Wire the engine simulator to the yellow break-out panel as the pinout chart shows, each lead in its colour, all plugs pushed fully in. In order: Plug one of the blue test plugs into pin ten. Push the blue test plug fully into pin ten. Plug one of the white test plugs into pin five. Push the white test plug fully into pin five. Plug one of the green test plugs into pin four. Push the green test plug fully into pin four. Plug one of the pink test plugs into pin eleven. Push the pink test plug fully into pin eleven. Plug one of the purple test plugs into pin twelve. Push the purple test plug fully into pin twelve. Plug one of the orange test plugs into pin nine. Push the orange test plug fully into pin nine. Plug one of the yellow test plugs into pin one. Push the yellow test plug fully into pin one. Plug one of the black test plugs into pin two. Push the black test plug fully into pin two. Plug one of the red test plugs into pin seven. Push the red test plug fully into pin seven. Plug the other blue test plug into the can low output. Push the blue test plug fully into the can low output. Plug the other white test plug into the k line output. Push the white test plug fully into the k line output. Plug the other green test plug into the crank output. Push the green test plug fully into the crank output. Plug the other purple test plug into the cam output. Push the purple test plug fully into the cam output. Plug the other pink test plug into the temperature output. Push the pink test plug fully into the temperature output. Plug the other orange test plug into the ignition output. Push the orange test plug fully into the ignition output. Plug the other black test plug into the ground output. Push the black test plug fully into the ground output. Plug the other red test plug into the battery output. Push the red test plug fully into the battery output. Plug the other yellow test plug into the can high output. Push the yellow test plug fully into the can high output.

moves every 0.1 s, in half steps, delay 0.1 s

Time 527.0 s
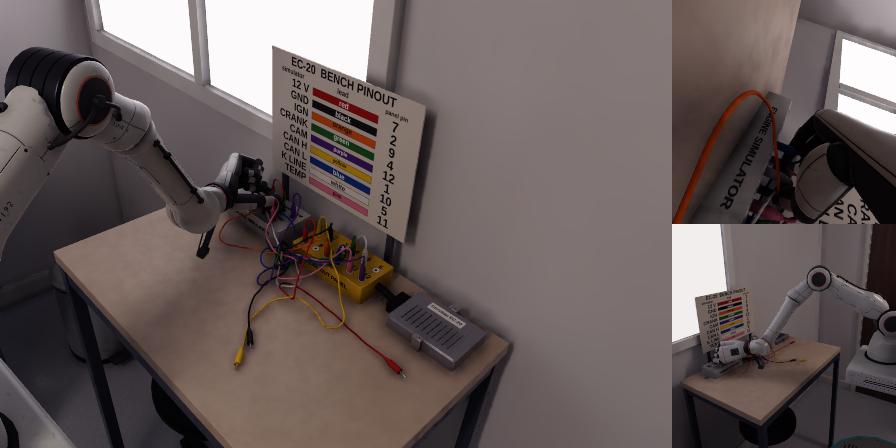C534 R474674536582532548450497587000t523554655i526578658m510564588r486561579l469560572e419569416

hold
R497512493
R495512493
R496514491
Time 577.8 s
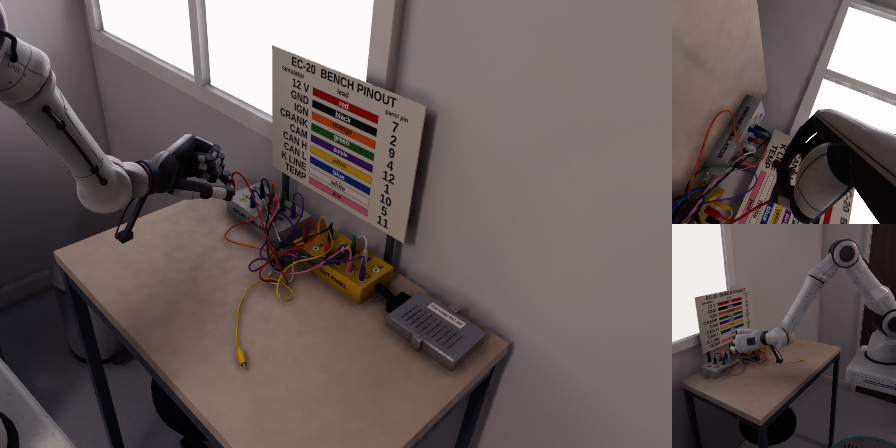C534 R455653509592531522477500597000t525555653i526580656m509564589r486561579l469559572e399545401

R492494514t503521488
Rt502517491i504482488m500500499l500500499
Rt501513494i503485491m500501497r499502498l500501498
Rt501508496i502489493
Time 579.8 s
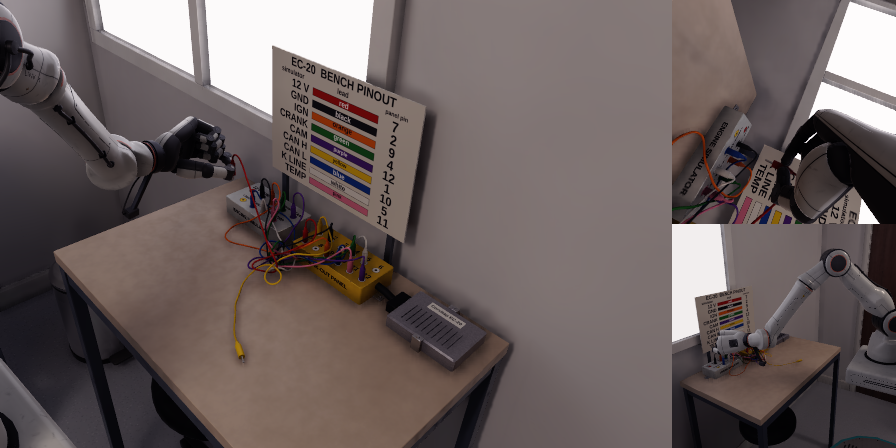C534 R453653529592531523476499597000t525555653i526580656m509564588r486562579l468560572e398555410

R530520582t502517491i504482488
R534524571502496502500t502520490i504480487
R533526555t503522488i505478485
R522524530504496499500
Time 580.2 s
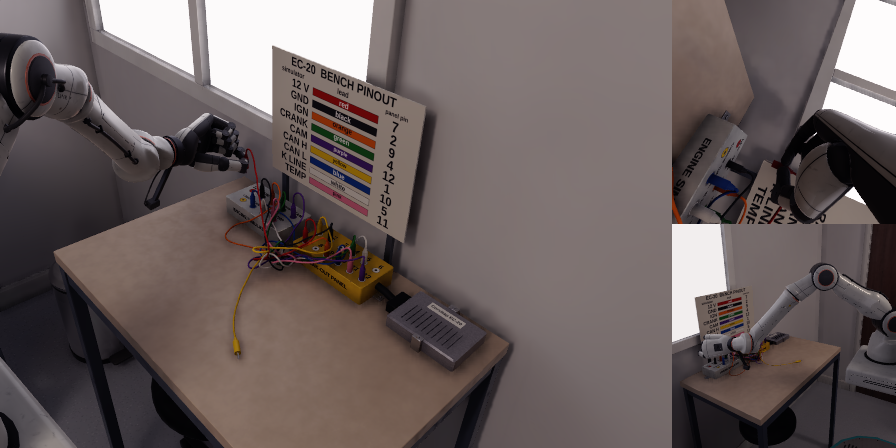C534 R460659546592531524476499597000t526555653i527580656m509564588r486562579l468560572e402568420

R511516512t502523488i504476484
R502506502502496500500t503523488
R502500498t502519490i504479487
Rt501515493i503483490m500501498r500501498l501501499
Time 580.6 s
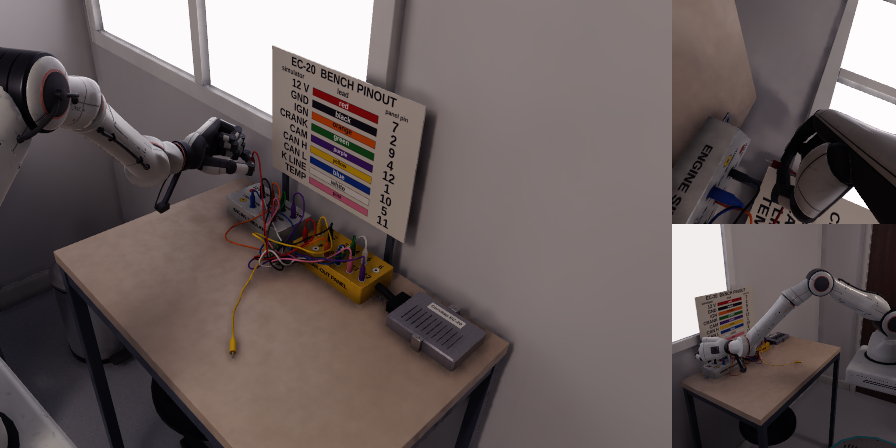C534 R461661548592530525474497597000t525555654i527580656m509564588r486562579l468560572e403571421

R502498498t501511495i502486492
Rt500509496i500488493m500500499
Rt501510495m500499501r499500500l501499501
hold
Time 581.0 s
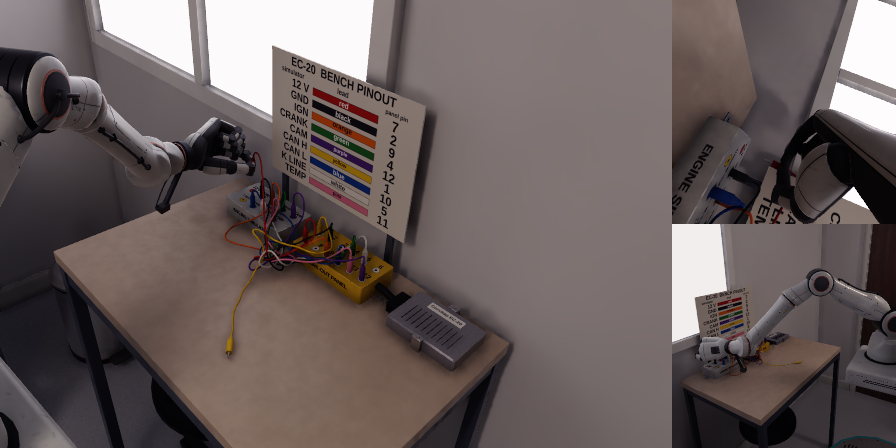C534 R461661548592530526474497596000t525554654i526580656m509565587r486562578l468560571e403571421

Rm500500501r500499501
hold
hold
hold
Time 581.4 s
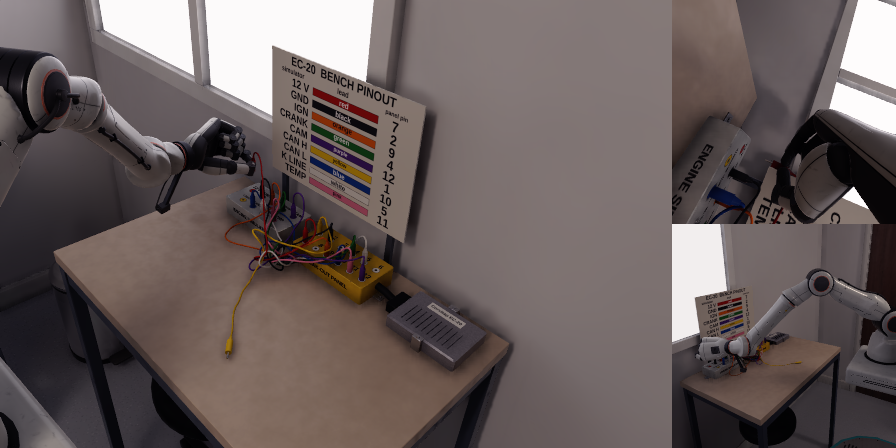C534 R461661548592530526474497596000t525554654i526580656m509564588r486561579l469560571e403571421

hold
hold
hold
hold
R497504496498500498500
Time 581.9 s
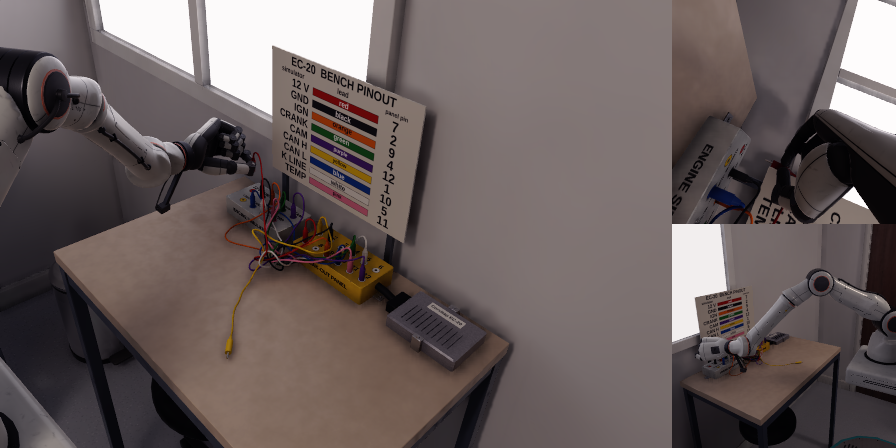C534 R461661548592530526474497596000t525554654i526580656m509564588r486561579l469560571e403571421

R495514497495500497500
R493524497493500493500
R493528497492500491500
R495530495
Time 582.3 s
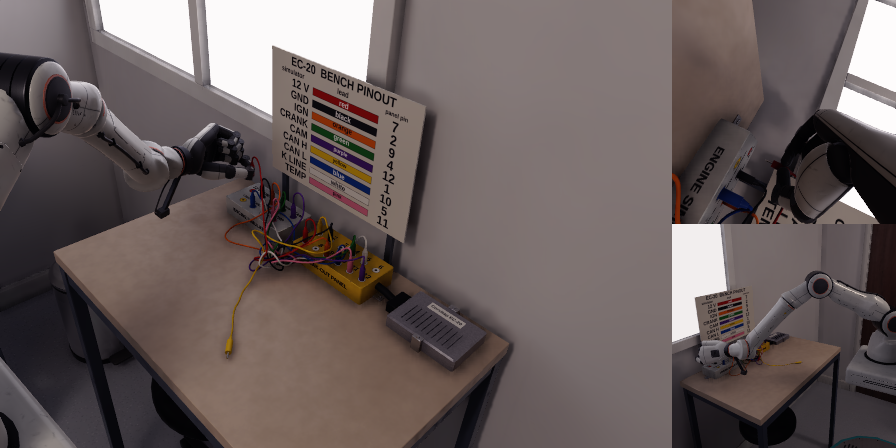C534 R460665548593528524474502597000t525554654i526580656m509564588r486561579l469560571e402573422

R497526496
R500518498
R500508498
R500504498
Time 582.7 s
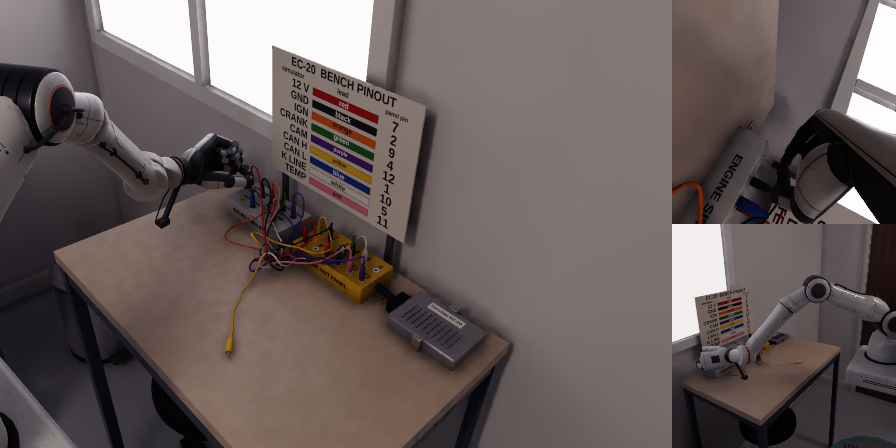C534 R460671547593527524474504596000t525554654i526580656m509564588r486561579l469560571e402577424

R499504496
R499506496
R500506498
R502506498
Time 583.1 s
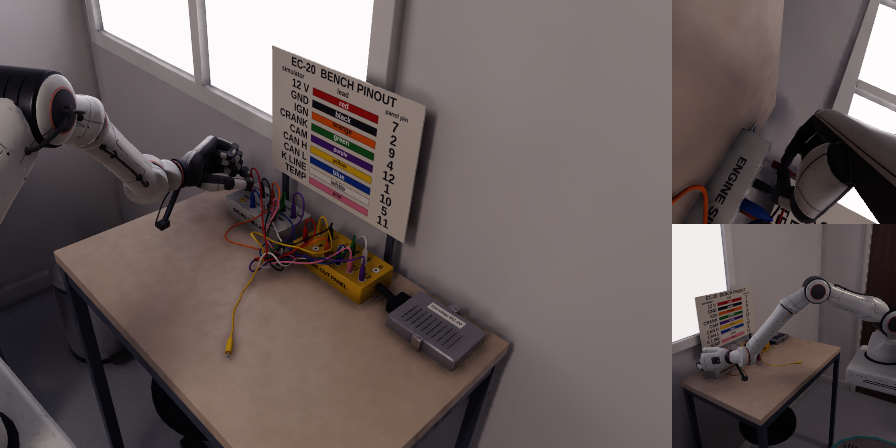C534 R460672547593527524474504596000t525554654i526579656m509564588r486561579l469560571e402578425

R504508497498500500500t503513493i503487492m500500501
R502510498t503516492i503485491
R497512496t504518490i503482489
R497514494t505521489i504480488
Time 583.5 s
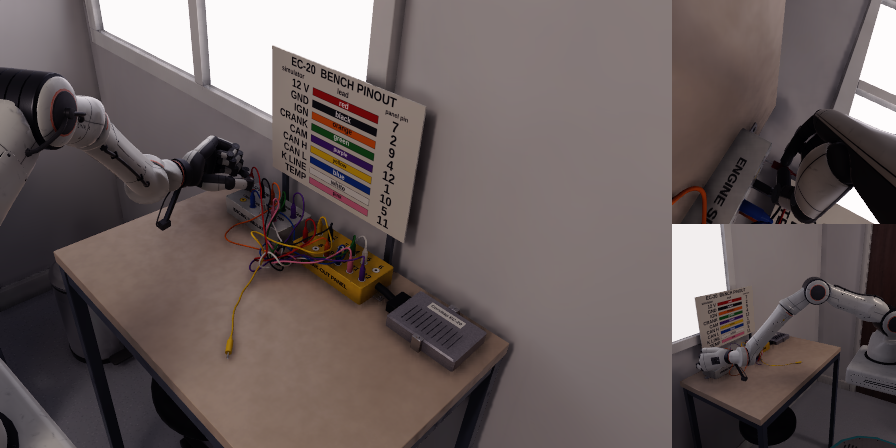C534 R460672548593527524474504596000t524555654i527580656m509564589r486561579l469560571e402579425

R497514493t505523487i504478485
R498514490t506524486i504477484
R502514491
R503514493
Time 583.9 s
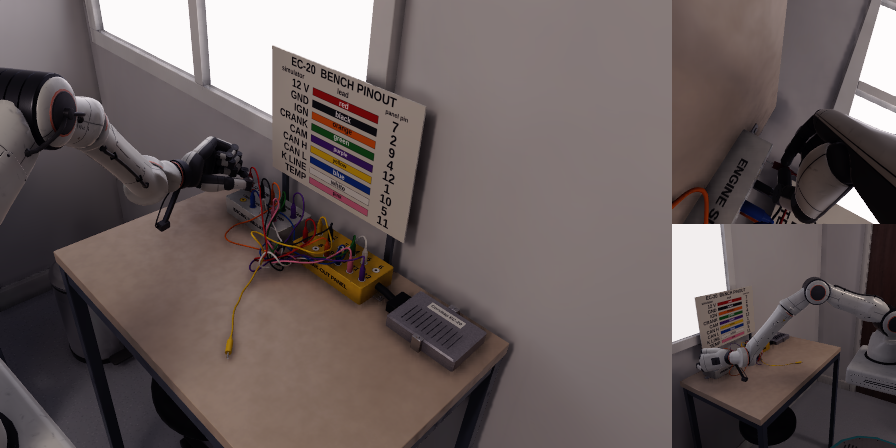C534 R460673548593526524474504596000t523555654i526580656m509564589r486561579l469560571e402579425

hold
R501514494
hold
hold
R501504494
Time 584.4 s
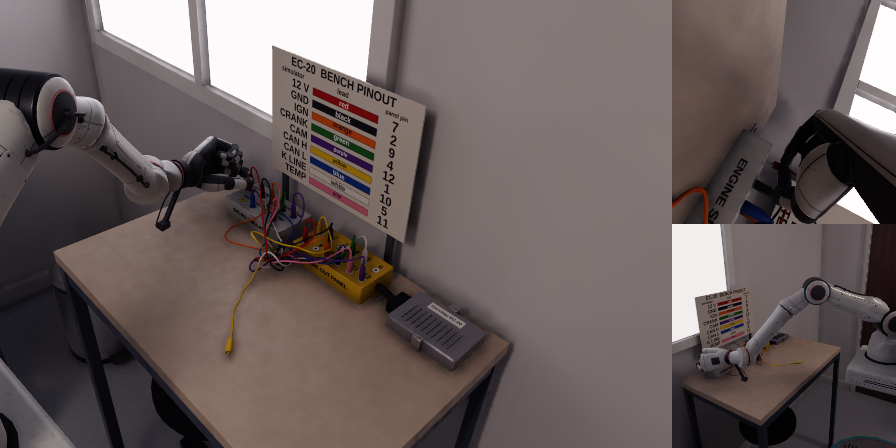C534 R460673548593526524474504596000t523555654i526580656m509564589r486561579l469560571e402579425

R501494494
R502492498
R502492500
R502494502t505521489i503480488m500500499
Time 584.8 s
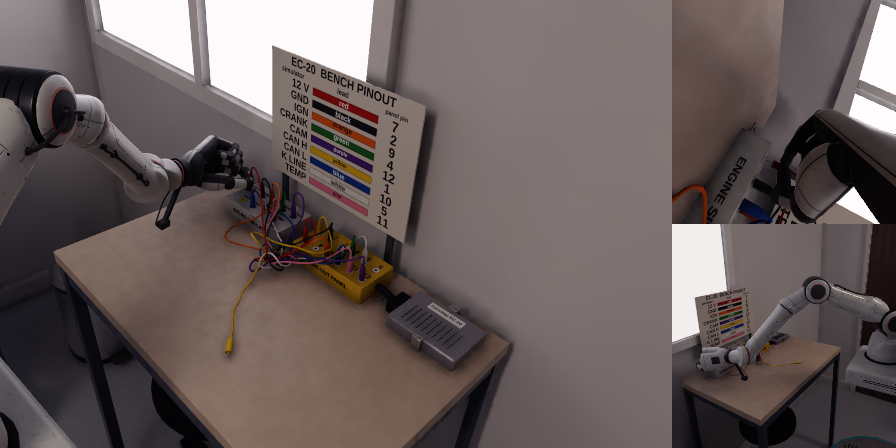C534 R460672548593527524474505596000t524555654i527580656m509564589r486561579l469560571e402578425

R502496500t505517491i503484490m500501497r500501498l500501499
Rt504512494i501488492
R502496498t503510495i499489493m500500499
Rm500499501r499500500l501499501
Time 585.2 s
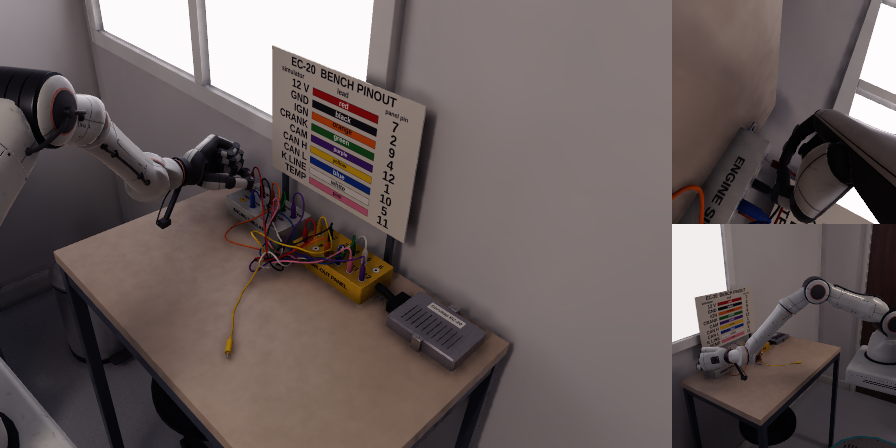C534 R460672548593527524474505596000t525555654i527580656m509565586r486562577l468561570e402578425

hold
hold
Ri502490494m500500502r500500501l501500501
hold
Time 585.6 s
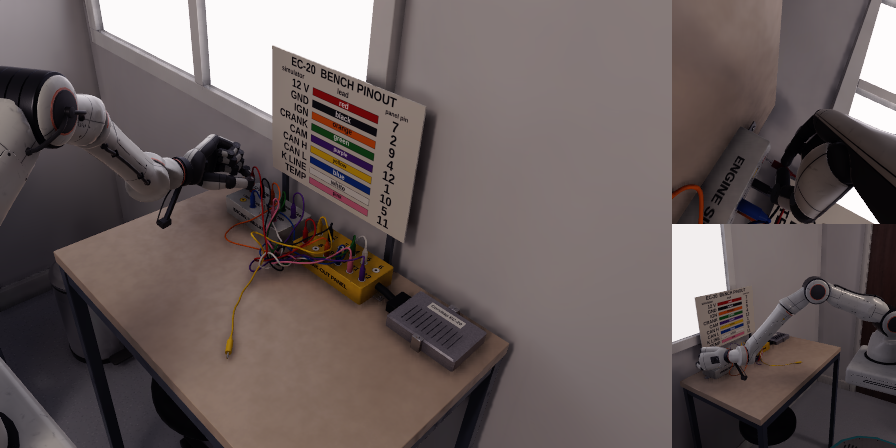C534 R461672548593527524474505596000t525554654i526579656m509564588r485562578l468560571e402578425

hold
R502500498
R501504496
R501506496
R502504498
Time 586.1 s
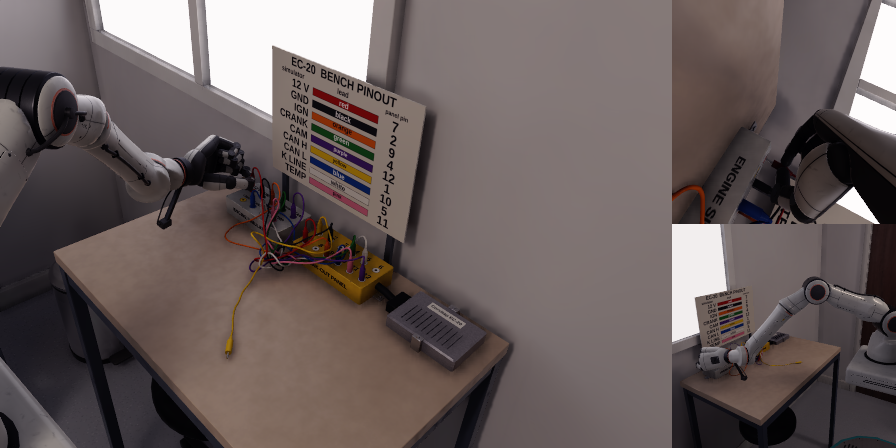C534 R461672548593527524474505596000t525554655i526579656m509564589r485562579l468560572e402579425

R502506498
R502506498
R500506498t503514493i502488493
R498506498t504517491i503485491
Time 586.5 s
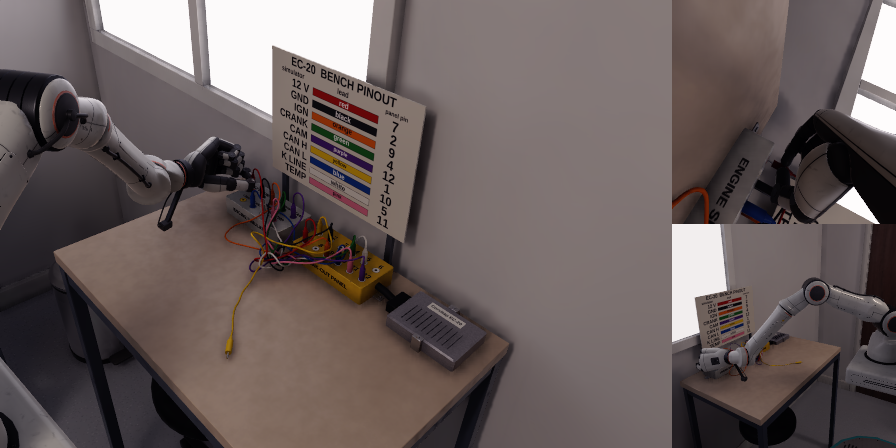C534 R461673548593527524474504596000t525554654i526579656m509564589r485562579l468560572e402580425

R495508495t505519490i504483490
R498508492t505522488i504481488
R501508494t506524486i505479486
R503504495t505525485i505478485
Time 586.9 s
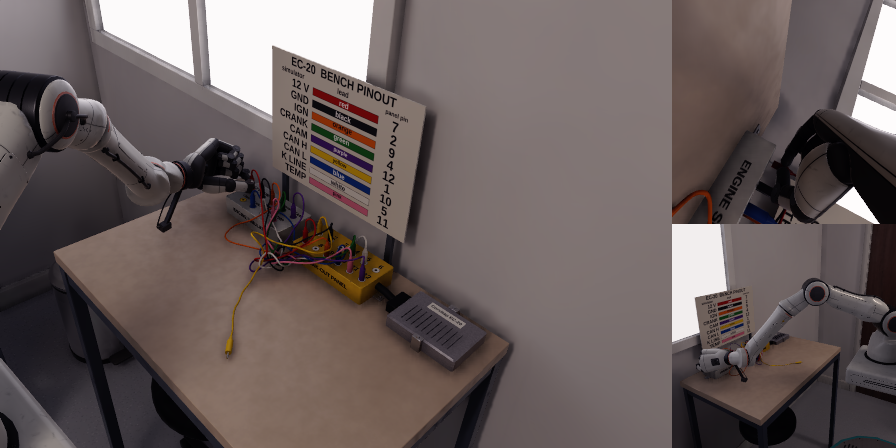C534 R460674548593527524474504596000t525555654i526580656m509564589r485562579l468560572e402580426

hold
R501504496
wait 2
R501502496t504518490i503484490
R502498498t501505498i501495498
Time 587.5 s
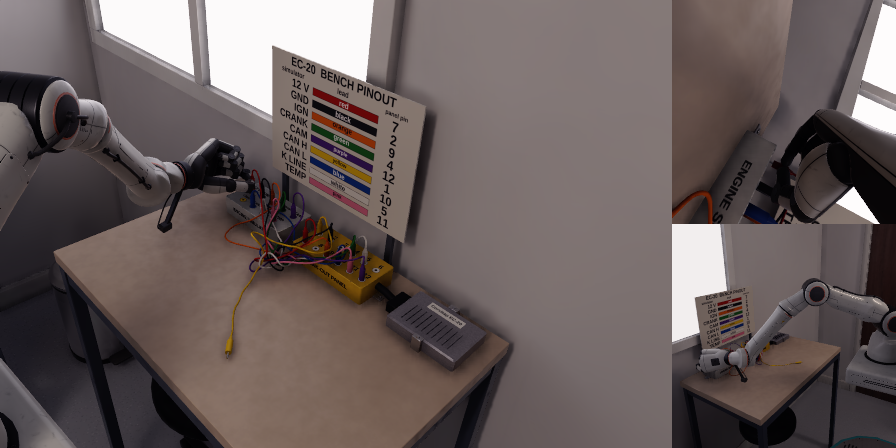C534 R461674548593527524474504596000t525555654i526580656m509564589r485562579l468560572e402580426

Rt500499500i500501500l500500501
R502496498500500502500t500498500l500500501
R504488497501500514500t500498500i500502500l501500500
R508478498499502527500t500498500i499503500l501500500
